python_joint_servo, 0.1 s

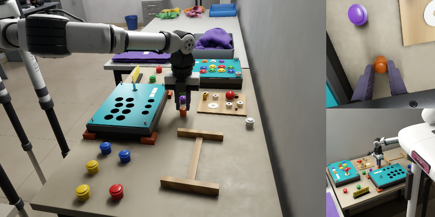R joints 28 98 -106 88 -81 75 -41, 789 137 40, 0 -1 -100, 99 15 0, 24. Torso joints 609. Base. Camera 1004 -554 480, -33 78 -52, 93 35 -7
arm.servo_j([0.483, 1.713, -1.844, 1.529, -1.417, 1.317, -0.715])
arm.gripper.move(0.024)
torso.move(0.609)
base.move(0.000, 0.000, 0.000)

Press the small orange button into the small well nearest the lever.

arm.servo_j([0.484, 1.711, -1.845, 1.530, -1.420, 1.315, -0.713])
